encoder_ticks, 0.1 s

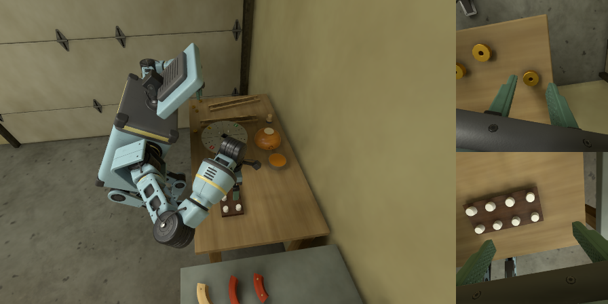R joints 140 70 -80 115 -73 111 -132, 420 -362 1025, 1 0 -100, 0 -100 0, 110. L joints 123 106 -92 119 89 -88 -9, 321 539 850, 1 0 -100, 38 92 1, 42. Torso joints 335. Base. Camera 331 -851 1769, 9 66 -74, 99 -14 0
3636,2847,1135,3354,1219,3307,549,110,3443,3253,999,3406,3058,1042,1945,42,335,0,0,2048

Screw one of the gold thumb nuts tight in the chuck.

3636,2847,1134,3354,1219,3307,549,110,3442,3252,1000,3409,3055,1041,1952,42,335,0,0,2048
